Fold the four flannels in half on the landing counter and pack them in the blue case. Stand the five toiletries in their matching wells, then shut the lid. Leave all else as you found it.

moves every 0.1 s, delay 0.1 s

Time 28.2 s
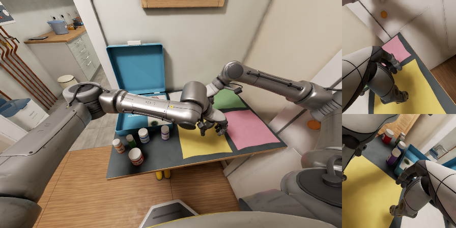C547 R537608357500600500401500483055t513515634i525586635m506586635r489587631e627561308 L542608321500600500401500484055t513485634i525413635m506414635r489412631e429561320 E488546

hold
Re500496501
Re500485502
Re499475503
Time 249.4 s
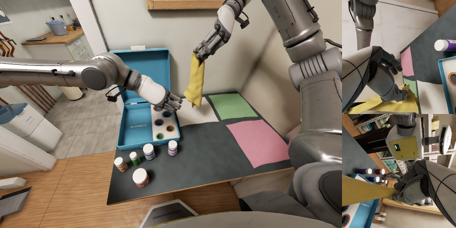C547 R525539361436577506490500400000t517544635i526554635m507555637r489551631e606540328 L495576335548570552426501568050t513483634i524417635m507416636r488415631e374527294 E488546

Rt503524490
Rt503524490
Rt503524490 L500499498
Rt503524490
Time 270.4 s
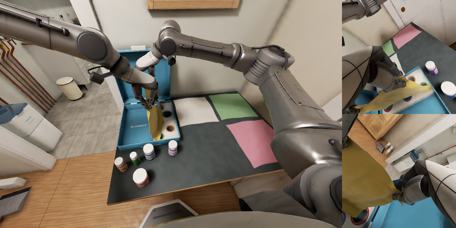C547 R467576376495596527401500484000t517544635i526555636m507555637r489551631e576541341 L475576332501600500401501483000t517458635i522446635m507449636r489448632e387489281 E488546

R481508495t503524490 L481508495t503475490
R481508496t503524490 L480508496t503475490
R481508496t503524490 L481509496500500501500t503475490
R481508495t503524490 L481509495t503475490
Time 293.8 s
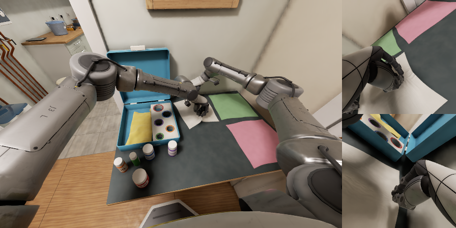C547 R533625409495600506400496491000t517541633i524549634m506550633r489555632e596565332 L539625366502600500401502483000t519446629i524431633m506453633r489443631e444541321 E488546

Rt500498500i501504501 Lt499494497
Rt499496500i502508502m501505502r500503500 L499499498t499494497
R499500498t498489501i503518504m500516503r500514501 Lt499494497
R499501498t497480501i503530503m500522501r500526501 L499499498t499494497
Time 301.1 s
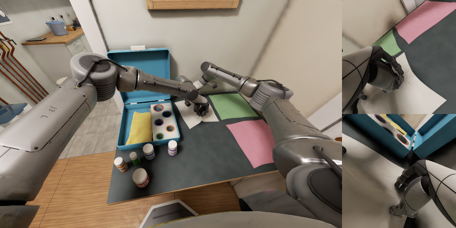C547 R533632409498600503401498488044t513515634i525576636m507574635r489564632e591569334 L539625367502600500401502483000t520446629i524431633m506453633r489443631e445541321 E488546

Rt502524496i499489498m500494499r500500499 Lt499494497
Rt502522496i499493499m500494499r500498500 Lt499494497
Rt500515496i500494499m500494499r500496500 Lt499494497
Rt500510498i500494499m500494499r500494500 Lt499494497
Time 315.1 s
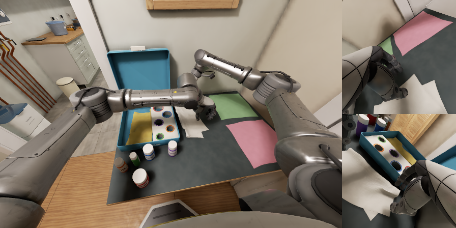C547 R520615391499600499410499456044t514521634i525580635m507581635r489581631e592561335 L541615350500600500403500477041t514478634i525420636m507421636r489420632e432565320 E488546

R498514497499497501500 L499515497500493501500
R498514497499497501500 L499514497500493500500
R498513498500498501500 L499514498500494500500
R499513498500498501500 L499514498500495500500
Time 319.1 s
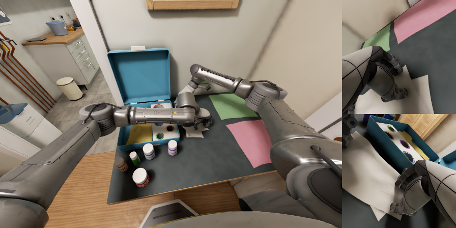C547 R519632391499600500413499451043t514521634i525580635m507581635r489581631e588570336 L541632350501600501407501463041t514478634i525420635m507420635r489420632e432579317 E488546

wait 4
R499503499500500500500 L499503499
R499504499500500499500
Lt500501500
R500503499
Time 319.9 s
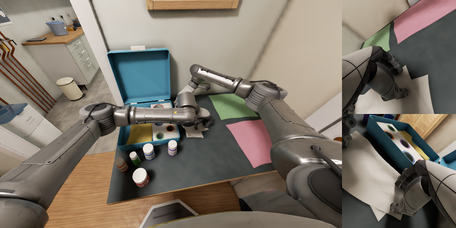C547 R519632391500600500413500451043t514521634i525580635m507581635r489581631e588570336 L541632350500600501407500463041t514478634i525420635m507420636r489420632e432579317 E488546

Lm499500500
hold
Li499500501
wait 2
Lm501500500
Lt500501500
Rt500502500i500498500m500498500r500497500 Lt500497500i500505500m501503500r500503500
Rt501504500i500495500m500495500r500495500 Lt501495500i500507499m500505500r500506500
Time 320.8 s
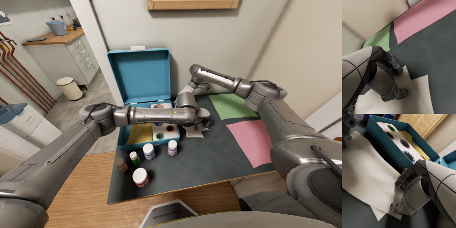C547 R519632391500600500413500451043t514521634i525580635m507581635r489581631e588570336 L541632350501600501407501464041t514478634i524421636m506420635r489420632e432579317 E488546

Rr500495500 Li500508499m500505500
Rt501505500i500495500m500495500r500495500 Lt501494500i500504499m500505500r500506500
Ri500495500m500495500r500495500 Lm500505500r500506500
R499503498500499500500t501505500i500495500m500495500r500495500 Lt501493500m500505500r500506500
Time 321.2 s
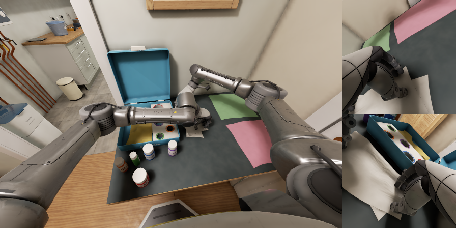C547 R519632391500600500413500451038t514522634i525575635m507576635r489576631e588570336 L541632350500600501407501463034t514476635i525426636m507426635r489426632e432579317 E488546

Rt500501500i499495500m500495500r500495500 Lt500498499m500506500r500506500
Ri499495500m500495500r500495500 Lm500506500r500506500
Ri500494500m500495500r500495500 Lm500506499r500506500
Ri500494500m500495500r500494500 Lt500497499m500502499r500500499
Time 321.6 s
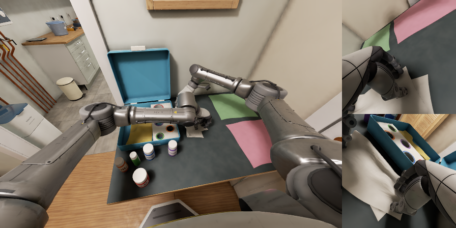C547 R519632391500600500413500450033t514521634i525570636m507570635r489569632e588570336 L541632350500600501407500463031t514476634i525426635m507431636r489435632e432579317 E488546

Ri500493499m500495500r500494500 Lt501489498i500504499m500503498
R500504499m500495500r500494500 Lt502481496i499509498m499505498r500497500
Ri500498499m500495500r500494500 Lt502478494i499511497m499506498
Rm500495500r500494500 Lt501484496i499510498m500505499r500501500
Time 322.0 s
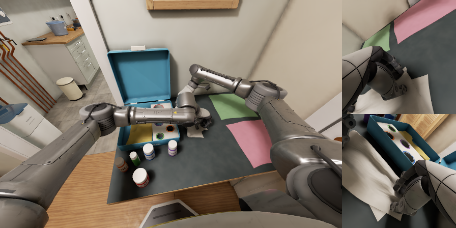C547 R519632390500600500413500450027t514521634i525564636m507564635r489562632e588570336 L541633350500600501407501463019t516466632i525428635m507435634r489435631e432579317 E488546

R500502499m500495500r500494500 L499500499t500491497i500507498m500504499r500502500
R500500499m500495500r500494500 L499498499t499494499i500505499m500505499r500503500
R500497499m500495500 L499494499t499494498i500506499m500506499r500503500
R500492498m500495500 L499490499t499494498r500503500
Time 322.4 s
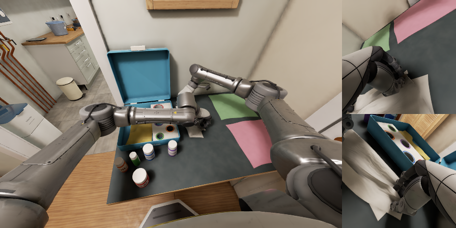C547 R519632390500600500413500450023t514522634i525565635m507559635r489554632e588570335 L541633350500600501407501463001t518454630i524436633m506438634r489436631e432579317 E488546

R499488498m500495500 L499487498t499493498i499506499m500506499r500503500
R499485498t501508499i499499500m500499499r500503500 L499486498t500492497i499506498m500506498r500503500
R499486498t502517497i499494498m499498498 L499486499t500491497i499507498m500506498r500503500
R500488499t501506500i500498500m500497500r500499500 L499488499t500491497m499507498
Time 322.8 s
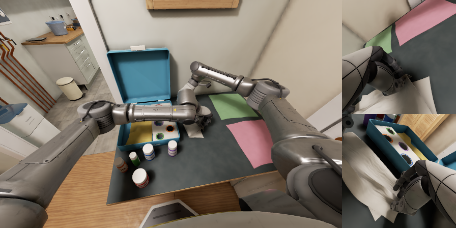C547 R519628390500600500413500450018t514525634i525565635m507553635r489552632e589568335 L541628349500600501407501463000t518454630i524438634m507440635r489440631e431576317 E488546

R500492499t500503501i500497501 L499492499t500491497i499507498r500502500
Rt500502501m500503501r500501499 Lt500490497i499508498m499507497
R499498499t501505500i500496500m500504500 Lt500489496m500507496r500502500
Rt501506500i500494500r500503500 Lt500489496i499509497m500508497
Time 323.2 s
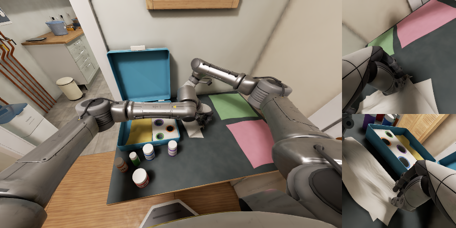C547 R519625390500600500413500450006t516534634i525561636m507552635r489552631e589566335 L540625349500600501407500463000t518454631i524438634m506441636r489443631e431574318 E488546

Rt501505500 Lt500488496
Rt501505500 Lt500488496r500501500
Rt501505500 Lt501487495i499510496m500508496r500501500
Rt500502500i500501499m500502500r500502500 Lt501487495m500509496r500502500
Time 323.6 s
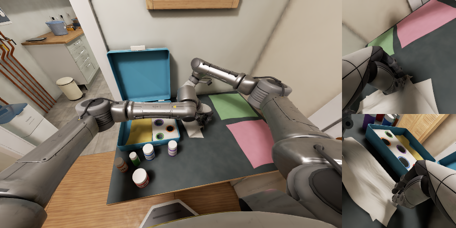C547 R519625390500600500413500450000t517540634i525555636m507555635r489555631e589566335 L540625349500600501407500463000t518454632i524439635m506441636r489444631e431574318 E488546

R499500498500501500500t500497500i501510501m500507500r500507500 Lt501487495
R500500499t499493500i501513501m500510500r500510500 Lt501487495
R501500499500502500500t498491500i500511500m500511500r500510500 Lt501487495
R501501499500503500500t498490500i499509499m500511500r500511500 Lt501487495
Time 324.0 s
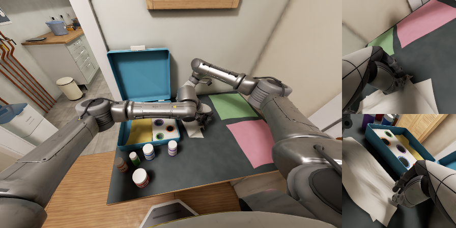C547 R519625390500600500413500451007t517539634i525563636m507561635r489562631e589566335 L540625349500600501407500463000t518454632i524439635m507441637r489446631e431574318 E488546

R501503499500504500500t498489500i500509499m500511500r500511500 Lt501487495
R501503500500504500500t498489500i500510500m500511500r500512500 Lt501487495
R501503500500504500500t498489500i500511500m500511500r500511500 Lt501487495
R501503499500505500500t499491500i500509500m500509500r500509500 Lt501487495
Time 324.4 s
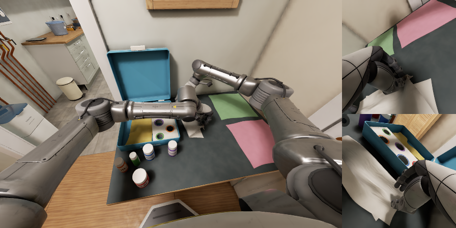C547 R520626391499600499410499456033t515526634i525575635m507576635r489576631e591567334 L540625349500600501407500463000t518454632i524439635m507441637r489446631e431574318 E488546

R502503499501505500500 Lt501487495
R502503500501505500500 Lt501487495
R501503500500504500500 Lt501487495
R501503500500504500500 Lt501487495
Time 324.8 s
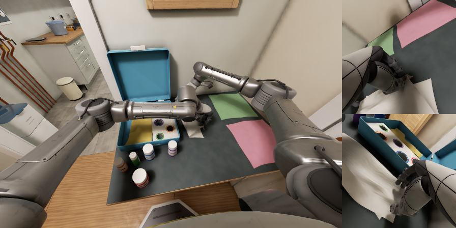C547 R521628391499600500407499462051t513517634i525584635m507585635r489585631e593568333 L540625349500600501407500463000t518454632i524439635m507441637r489446631e431574318 E488546

R502503500500505500500 Lt501487495
R502503500500505500500 Lt501487495
R501503499500504500500e500500500 Lt501487495
R501502499500503500500 Lt501487495
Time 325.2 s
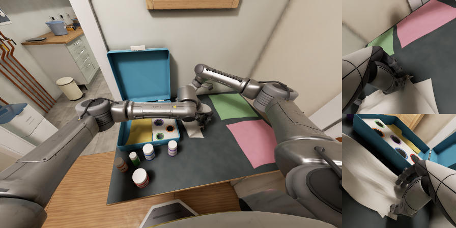C547 R522630392499600499405499469051t513517634i525584635m507585635r489585631e595569332 L540625349500600501407500463000t518454632i524439635m507441637r489446631e431574318 E488546

R501501500500503501500 Lt501487495
Lt501487495
R500500499501501500500 Lt501487495
Lt501487495
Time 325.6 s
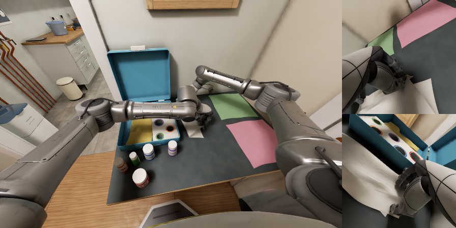C547 R522631392499600499404498473051t513517634i525584635m507585635r489585631e596569332 L540625349500600501407500463000t518454632i525439635m507441637r489446631e431574318 E488546

Lt501487495
Lt501487495
Lt501487495
R499500499 Lt501487495
R499502498 Lt501487495
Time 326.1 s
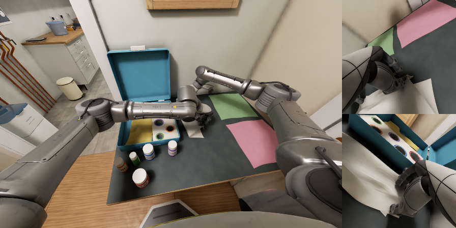C547 R522631392499600500404499473051t513517634i525584635m507585635r489585631e596569332 L540625349500600501407500463000t518454632i525439635m507441637r489446631e431574318 E488546

R499503498 Lt501487494
R499503499 Lt501487494
R500503499 Lt501487495
R500503499 Lt501487495
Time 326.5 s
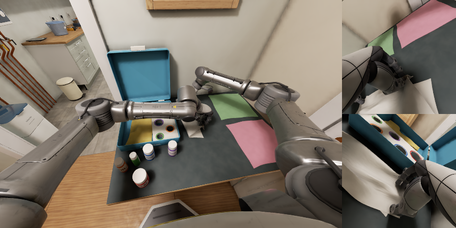C547 R522632392499600500404499473051t513517634i525584635m507584635r489585631e596570332 L540625350500600501407500463000t518454632i524439634m507442637r489446631e431574318 E488546

Lt501487495
Rm500500501 L500499499t501487495
Lt501487495
Lt501487495
Lt501487495
Lt501487495
Lt501487495
Lt501487495
Lt501487495
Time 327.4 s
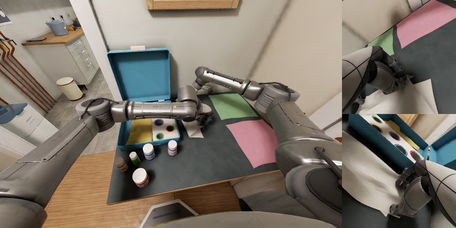C547 R522632392499600500404499473051t513517634i525584635m506584635r489585631e596570332 L541625350500600501407500463000t518454632i524439635m507441637r489446631e431574318 E488546

Rm499501501 Lt501487495
Rm499500500 Lt501487495
Rt501504500i500496500m500496500r500496500 Lt501487495
Rt501505500i500495500m500495500r500495500 Lt501487495
Ri500495500r500495500 Lt501487494
Rt501505500i500495500m500495500r500495500 Lt501487494
Ri500495500m500495500r500495500 Lt501487495
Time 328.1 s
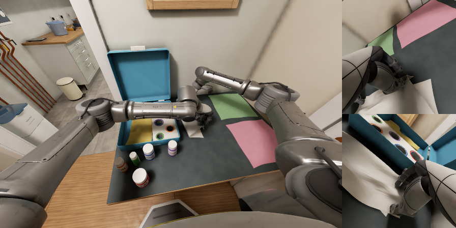C547 R522632392499600500404499473046t513518634i525580635m506581635r489580631e596570332 L541625350500600501407500463000t518454632i525439635m507441637r489446631e431574318 E488546

Rt501505500i500495500m500495500r500495500 Lt501487495
Rt501506500i500495500m500495500r500495500 Lt501486495
Ri500495500m500495500r500495500 Lt501487495
Rt500501500i500494500m500495500r500495500 Lt501487495
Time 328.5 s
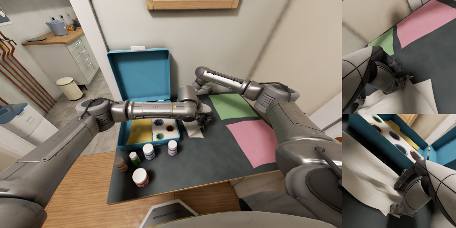C547 R522632392499600500404499473040t513518634i525574636m506575635r489573631e596570332 L541625350500600501407500463000t518454632i525439635m507441637r489446631e431574318 E488546

Ri500494500m500495500r500495500 Lt501487494m499510495
Ri500493500m500495500r500495500 Lt501487494
Ri500493500m500495500r500495500 Lt501487494
Ri499497499m500495500r500495500 Lt501486495
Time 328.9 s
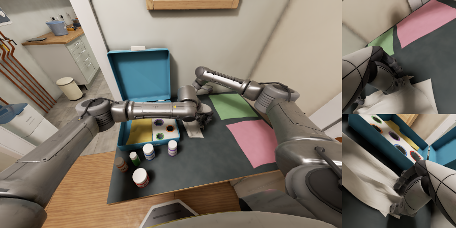C547 R522632392499600500404499473036t513517634i526570636m506569635r489566631e596570332 L541625350500600501407501463000t518454632i525439634m507442637r489446631e431574318 E488546

R501504498m500495500r500495500 Lt501486495
Rm500495500r500495500 Lt501486495
Rm500495500r500495500 Lt501486495
Rm500495500r500495500 L499499499t501486494
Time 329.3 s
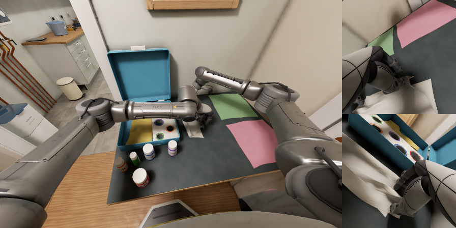C547 R522632392499600500404499473032t513518634i525568635m506564636r489560631e596570332 L541625350500600501407500463000t518454632i525439635m507442637r489446631e431574318 E488546

Rm500494500r500495500 Lt501486494i498511496
Rm500494500r500495500 Lt501486494
Rm500494500r500495500 Lt501486494
Rt501511499i500498500m500499499r500503500 Lt501486494
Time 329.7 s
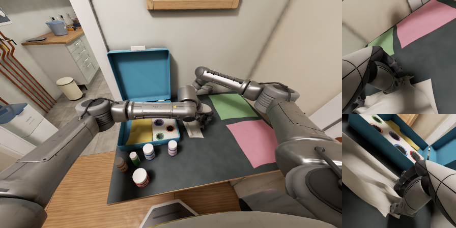C547 R522632392499600500404499473028t513518634i524567635m507558636r489554632e596570332 L541625350500600501407500463000t518454632i524439635m507442637r489446631e431574318 E488546

Rt502520497i500493498m500497498 Lt501486494r500501500
Rt503528494i499489497m499495497r500503500 Lt501486494
Rt503526494i499490497m499494498 Lt501486494
Rt501517495i499493498m500494498r500497500 Lt501486494
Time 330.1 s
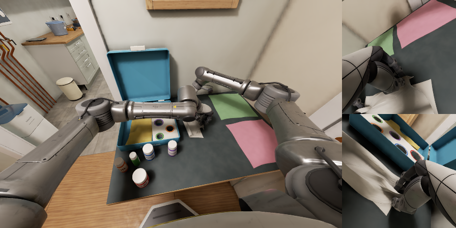C547 R522633392499600500404499473002t517538631i524558633m506553633r489557632e596570332 L541625349500600501407500463000t518454632i524439635m507442637r489447631e431574318 E488546

Rt500511497i499494499m500495499r500497500 Lt501486494
Rt500512496i499494498m500494498r500497500 Lt501486494
Rt501513496i499493498m500494498r500497500 Lt501486494
Rt501514496i499492498m500493498 Lt501486494
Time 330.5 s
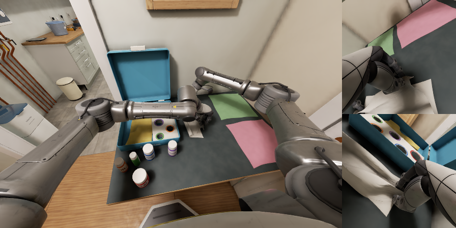C547 R522633392499600500404499473000t517538632i524556633m506552634r489553632e596570332 L540625349500600501407500463000t518454632i524439635m507442637r489447631e431574318 E488546

Rt501515496 Lt501486494
Rt501516495i499491497 Lt501486494
Rt501517494 Lt501486494
R499499499500500500500t501518494i499491496 Lt501486494
Rt501518494 Lt501486494
R500499498t501518494i499491496 Lt501486494
R500495498t501518494 Lt501486494
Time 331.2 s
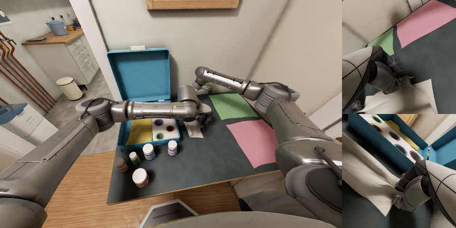C547 R522632392499600500404499473000t517538633i524555634m507552635r489551632e596570332 L541625349500600501407500463000t518454632i524439635m507442636r489447631e431574318 E488546

R500491498499500500500t501518494 Lt501486494
R500487498t501518494i498491497m498492496 Lt501486494
R499486499t501518494 Lt501486494
R499486499t501518494 Lt501486494
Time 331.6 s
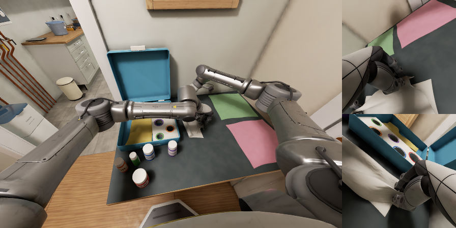C547 R523629392499600499404499473000t517538633i525554634m507553636r489551632e597568331 L541625349500600501407500463000t518454632i524439635m507442636r489447631e431574318 E488546

R499488499t502519493i497491496 Lt501486494
R499492499t502519493 Lt501486494
Rt502519493 Lt501486494
Rt502519493i499490496 Lt501486494
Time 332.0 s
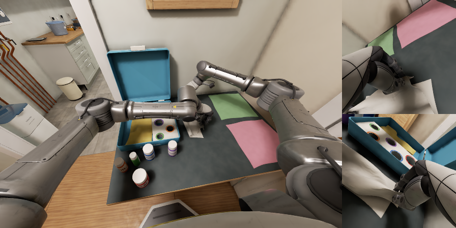C547 R522625392498600499404498473000t517538633i524554634m506552636r489551632e597566332 L541625349500600501407500463000t518455632i524439635m507442636r489447631e431574318 E488546

Rt502519493 Lt501486494
Rt502519493 Lt501486494
Rt502519493 Lt501486494
Rt502519493 Lt501486494
R500495498t502519493 L498496498t501486495
R500491497500501499500t502519493 L497492497500501500500t501486495
R500486496t502519493 L495486495500503500500t501486494
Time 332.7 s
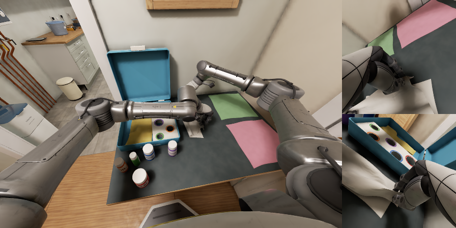C547 R522624392499600499404498473000t517538633i525553635m506552636r489551632e597566332 L540624349500600501407500463000t518455632i524439635m507442636r489447631e431574318 E488546

R501481496501502500500t502519493 L494481494500503500500t501486494
R502476496501502500500t502519493 L494477494500504500500t501486494
R503473495500502499500t502519493e504484500 L494474494500504500500t501486494
R503471495500502499500t502519493 L495471494500505500500t501486494
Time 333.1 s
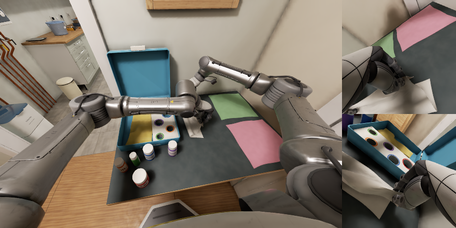C547 R523617391499600500403499476000t517538633i525553635m506552636r489551632e600562331 L538617347500600501405501468000t518454632i524439635m507442636r489447631e428569319 E488546

R504472495500502500500t502519493 L496472494499505500500t501486494
R505473496500502500500t502519493 L498473494499504500500t501486494
R506473497500502500500t502519493 L500474495500504501500t501486494
R506472497500502500500t502519493 L501472497500504501500t501486494
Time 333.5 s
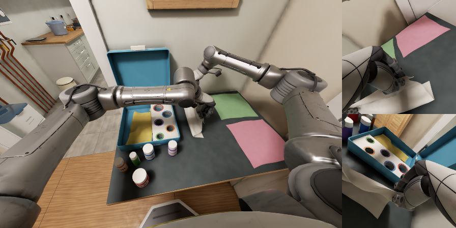C547 R526605389500600500402500479000t517538633i525553635m506552636r489551632e603555329 L537605345501600500403501474000t518455632i524439635m507442636r489447631e426561320 E488546

R507471497501502500500t502519493 L502472497499503500500t501486494
R509471497t502519493 L504471497t501486494
R511471498501501500500t502519493 L507471498500502500500t501486494
R512471499502501500500t502519493e505484496 L510472498t501486494
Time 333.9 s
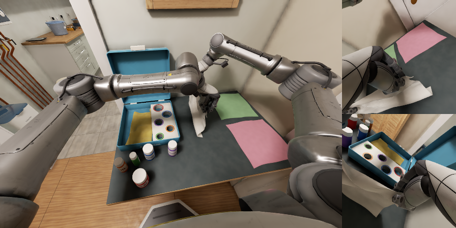C547 R529593389500600502402500481000t517538633i525553635m506552636r489551632e606550327 L538592344500600500402500478000t518455632i524439635m507443636r489447631e428553321 E488546

R514473499t502519493 L512473499500502500500t501485494
R515476499501501500500t502519493 L513476499500502500500t501485494
R515479500501501500500t502519493 L513479500501502499500t501485494
R517482501501501500500t502519493 L514482500t501486494
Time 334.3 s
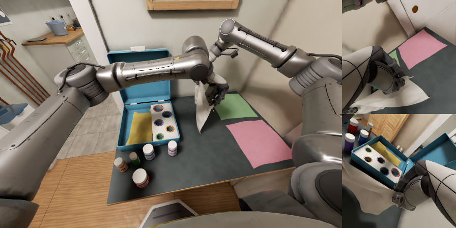C547 R535582389500600504401500483000t517538633i525553635m506553636r489551632e610544325 L543582345500600500402500482000t518455632i524439635m507443636r489447631e434546321 E488546

R518486502t502519493 L515486501500501500500t501486494
R520488502t502519493 L517488502t501485494
R522490502t502519493 L520490502t501485494
R524491503t502519493 L524491503t501485494
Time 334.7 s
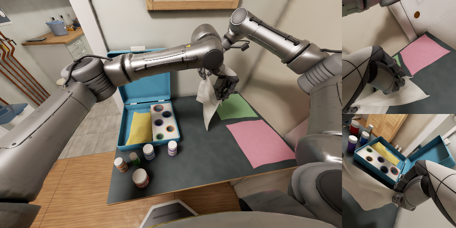C547 R544575390499600505401500484000t517538633i525553635m506553636r489551632e613541322 L551576346500600500401500483000t518455632i524439635m507443636r489447631e442542321 E488546

R526491503t502519493 L527492503t501486494
R525493503t502519493 L526493503t501486494e532491495
R523496502t502519493e501497499 L524495503t501485494
R518497502t502519493 L519497502t501485494
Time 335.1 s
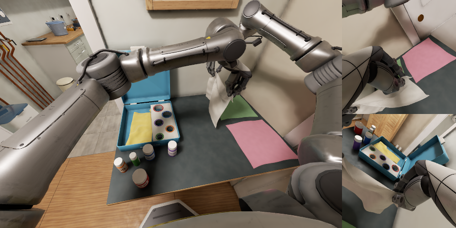C547 R555572392499600505401500484000t517538633i525553635m506553636r489551632e615540320 L562572347499600499401499484000t518455632i524439635m507443636r489447631e454538319 E488546

R513497501t502519493 L513498501t501486494e517493495
R506498500t502519493 L507498500t501486494
R501498499t502519493 Lt501485494
Rt502519493 Lt501485494
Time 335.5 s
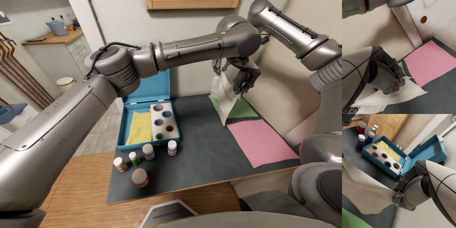C547 R561571393499600505401500484000t517538633i525553635m506553636r489551632e615539319 L569571349500600500401500483000t518455632i524439635m507443636r489447631e461534317 E488546

Rt502519493 Lt501486494
Rt502519493 Lt501486494
R500499498501500500500t502519493 Lt501485494
Rt502519493 Lt501485494
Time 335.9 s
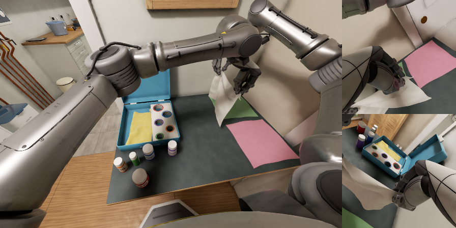C547 R561571393500600505401500484000t517538633i525553635m506553636r489551632e616539319 L569571349500600500401500483000t518455632i524439635m507443636r489447631e462534317 E488546

Rt502519493 Lt501486494
Rt502519493 Lt501486494
Rt502519493 Lt501485494
Rt502519493 Lt501485494
